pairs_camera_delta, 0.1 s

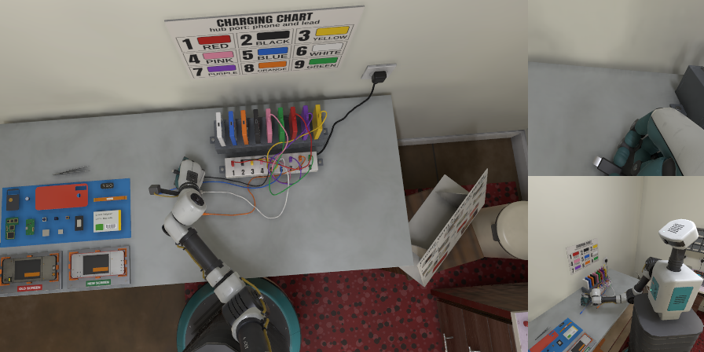R -270 -9 1284, -43 4 90, 28 -94 18, 2, tips 18 34 106, 19 58 108, 7 44 66, -10 42 59, -22 41 54. Base. Camera 2091, -1 -17 -99

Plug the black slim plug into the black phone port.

position x=+2 y=+2 z=-13 grip=-2 thumb thumb_x=+0 thumb_y=+2 thumb_z=-1 index index_x=+0 index_y=-2 index_z=+0 middle middle_x=+0 middle_y=+0 middle_z=+1 ring ring_x=+0 ring_y=-1 ring_z=+1 little little_x=+0 little_y=+0 little_z=+0 | base forward=+0 left=+0 turn_left=+0.0
